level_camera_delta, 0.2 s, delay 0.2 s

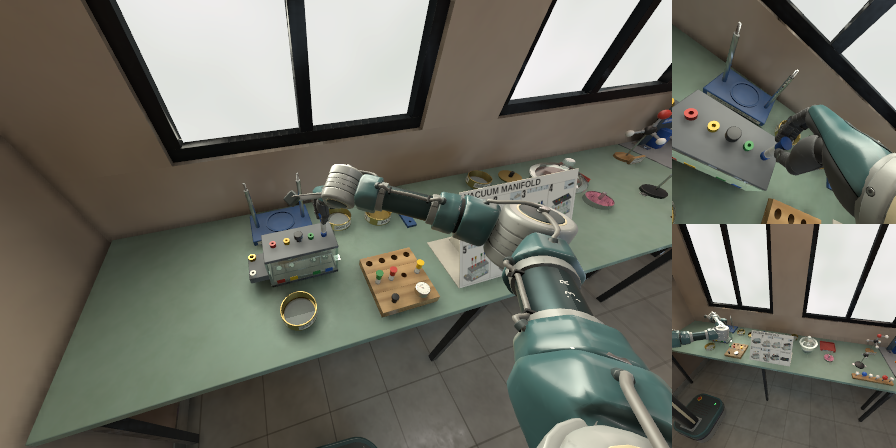R -38 498 503, -4 100 4, -28 -5 96, 8, tips 15 37 123, 24 59 125, 6 60 124, -10 43 56, -22 42 51. Base. Head -12 46. Camera 702, 0 72 69, 100 0 0

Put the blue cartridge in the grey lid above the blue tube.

R500501498500500500506t500497500i500503500m500504500r500500500l501500500 B500500500
